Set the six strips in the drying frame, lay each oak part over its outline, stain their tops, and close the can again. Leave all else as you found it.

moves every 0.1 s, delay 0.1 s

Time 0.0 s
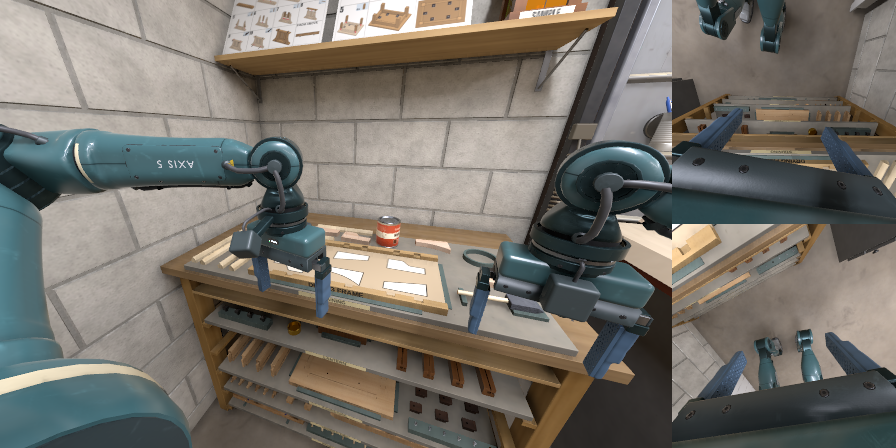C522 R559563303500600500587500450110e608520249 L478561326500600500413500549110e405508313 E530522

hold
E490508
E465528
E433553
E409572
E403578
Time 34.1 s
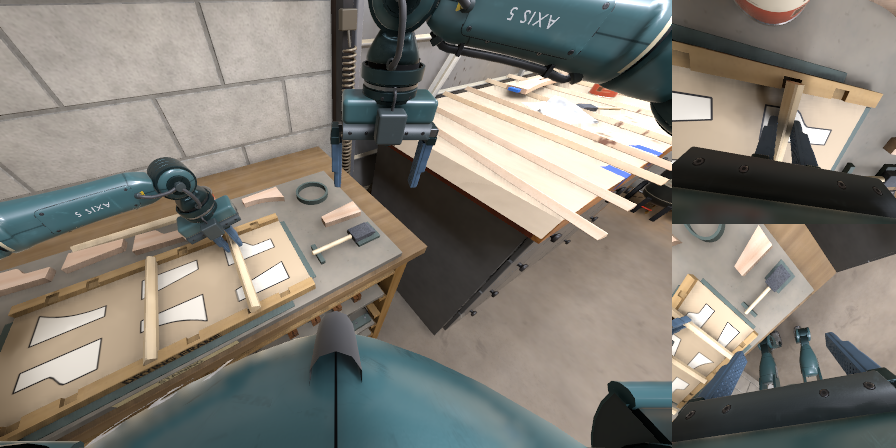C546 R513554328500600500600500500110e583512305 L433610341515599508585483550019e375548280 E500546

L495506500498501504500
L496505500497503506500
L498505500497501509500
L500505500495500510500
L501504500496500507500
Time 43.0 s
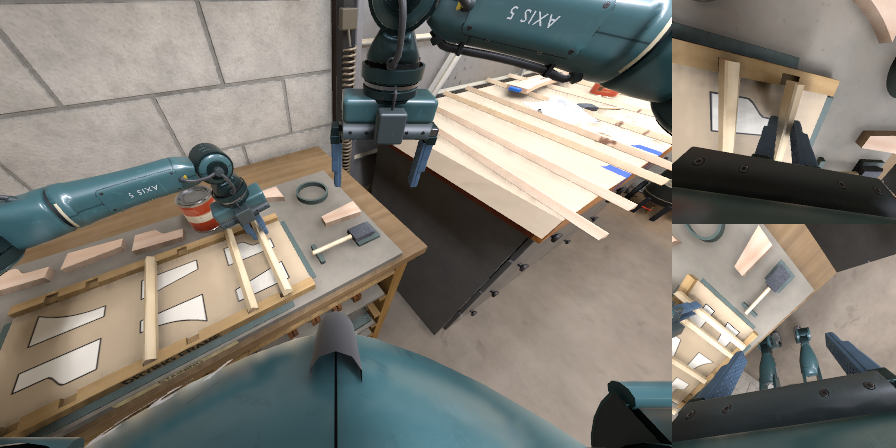C546 R513554328500600500600500500110e583511305 L449608349516599508585483549019e386550292 E500546

L498504501
L496503502500499501500
L495503502
L495504502500499502500
L495505501499501504500
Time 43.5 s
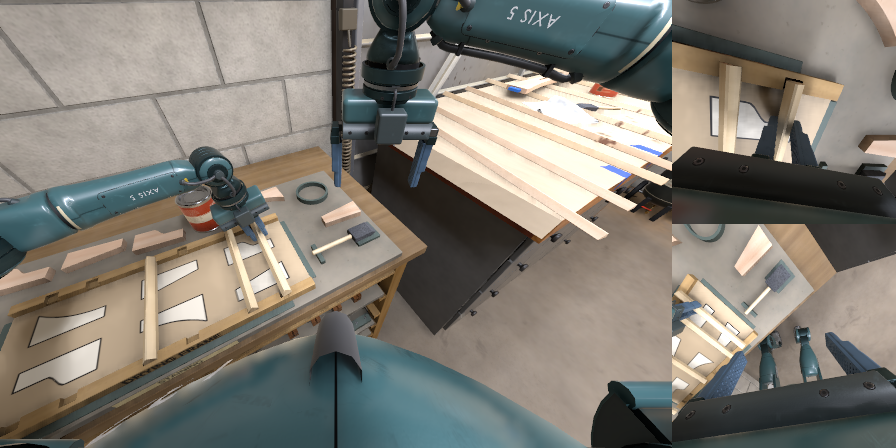C546 R513554328500600500600500500110e583511305 L448609350515599508585483550019e386551292 E500546

L496504500497503506500
L499504500496501509500
L500504500495500511500e516495515
L501503499496500507500e512495511
L501503499498500503500
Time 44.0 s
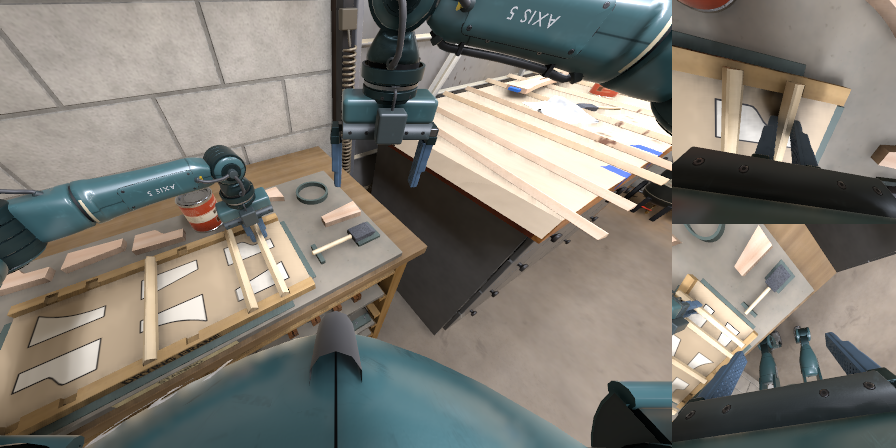C546 R513554328500600500600500500110e583512305 L447611350502600502587497549019e391550297 E500546

hold
hold
L500500500
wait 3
L500500500500500500512
hold
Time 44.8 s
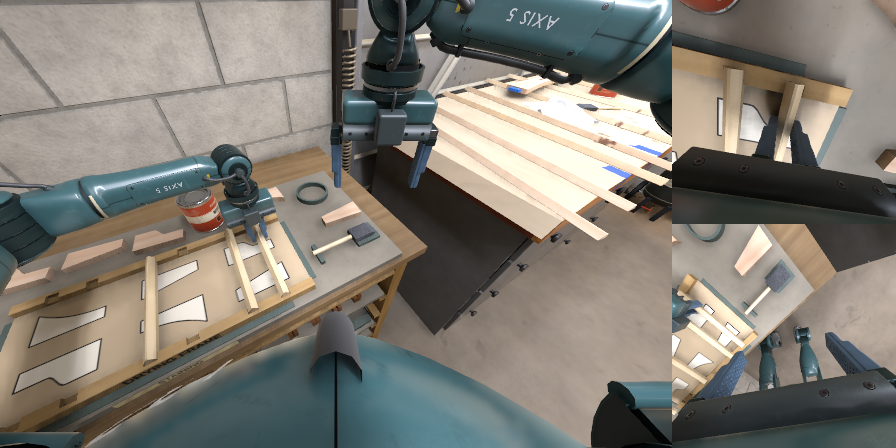C546 R513554328500600500600500500110e583512305 L447611350500600500587500549019e392549298 E500546

hold
hold
hold
L501493500
L501484499
L494473497
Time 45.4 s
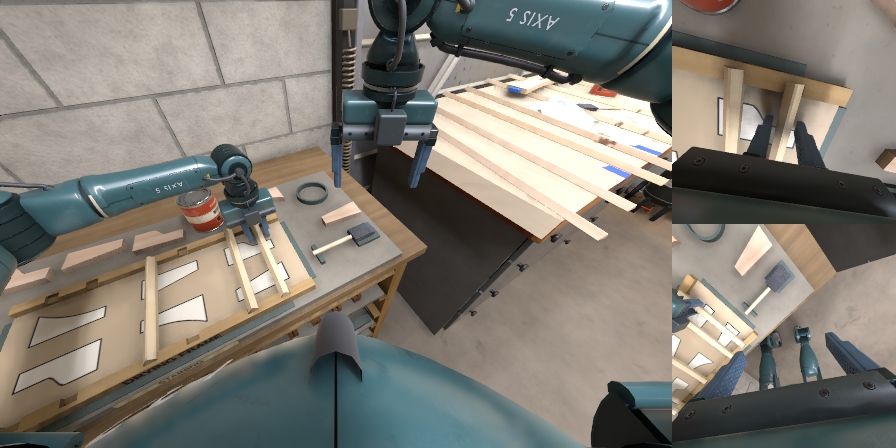C546 R513554328500600500600500500110e583512305 L447610350500600500587500549031e392549298 E500546

L484466495
L469471489500501500500
L455482483500502500500
L446491480500502500500
L443497479499503500500
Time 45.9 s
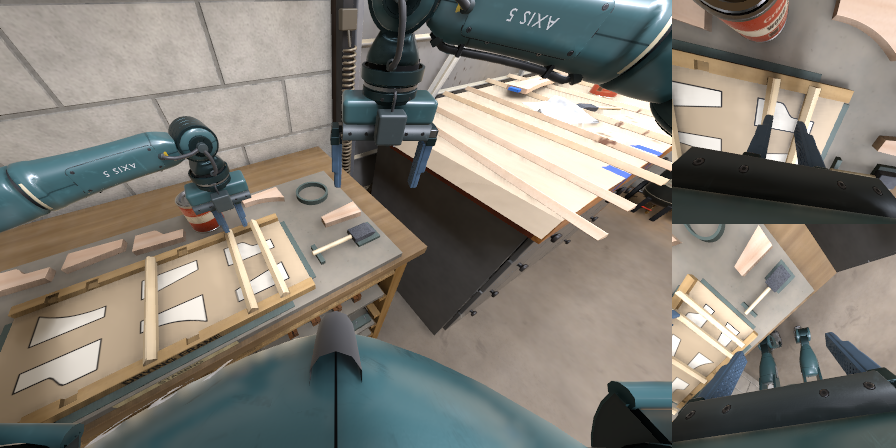C546 R513554328500600500600500500110e583512305 L434596345500600501588500548031e382543289 E500546

L443500479499503500500
L442500479500502500500
L443500479500502500500
L443500478500502500500
L443500479500502500500
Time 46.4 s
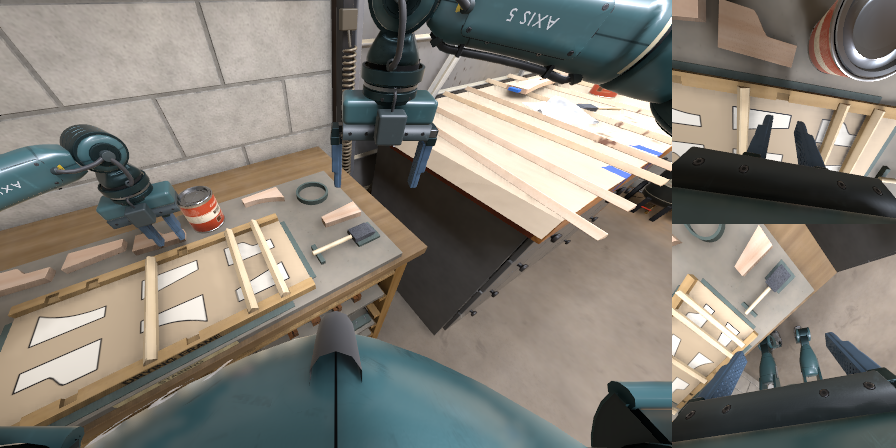C546 R513554328500600500600500500110e583512305 L402595333500600501590499544031e367541266 E500546

L442499479500503501500
L442499479499503501500
L442500478499502500500
L443500479500502500500
L443499479500503501500
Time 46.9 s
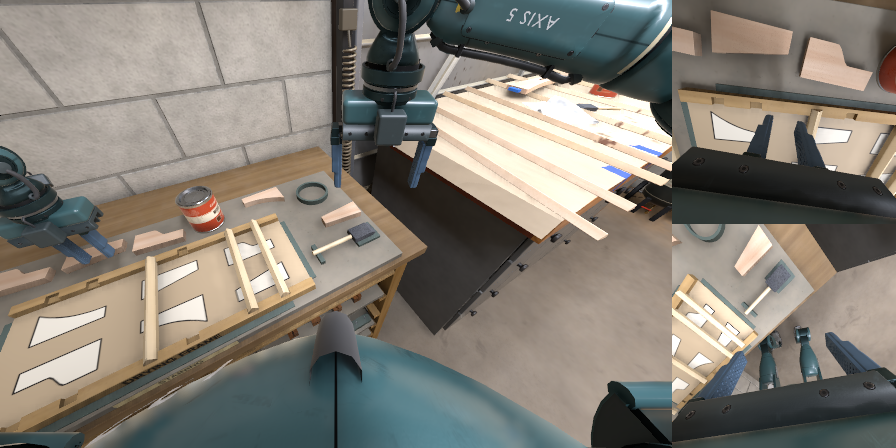C546 R513554328500600500600500500110e583512305 L370595321501600500592499540031e362538246 E500546

L443500479
L444501479500502501500
L453504482500502501500
L463507486500502501500
L478512492
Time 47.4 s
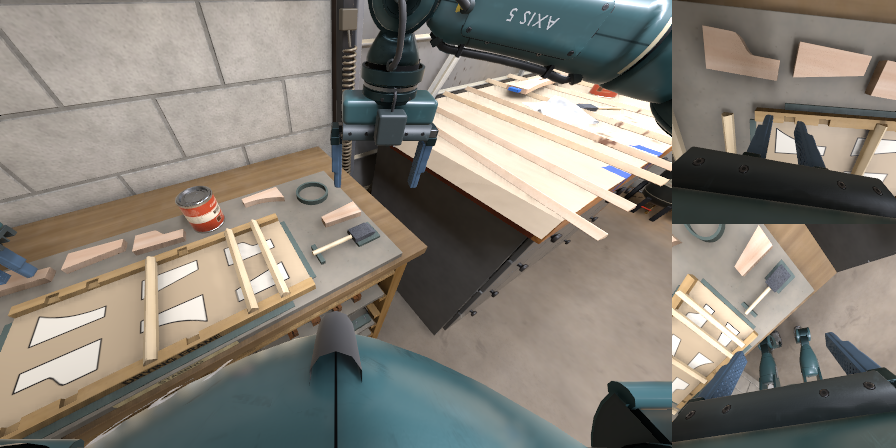C546 R513554328500600500600500500110e583512305 L341596310501600500593499536031e362536238 E500546

L490515497
L497511499
L500504500
hold
hold
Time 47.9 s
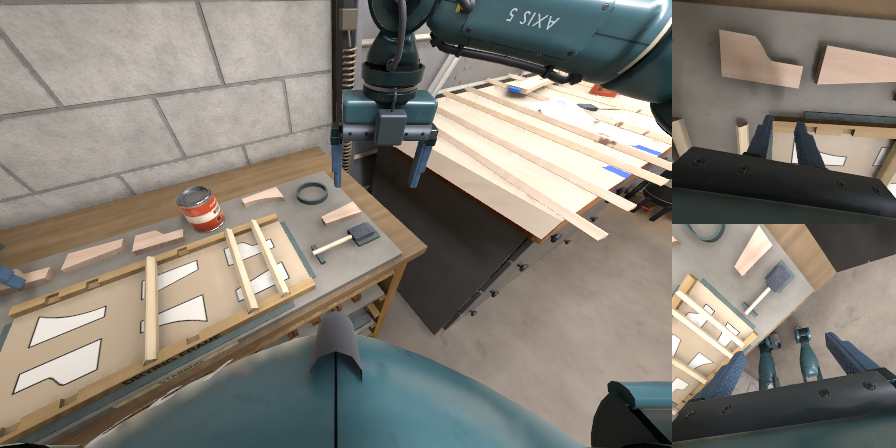C546 R513554328500600500600500500110e583512305 L334601308500600500594500535031e362537238 E500546

hold
B499503502
B496509507
B492516513
B489522518
B486527521
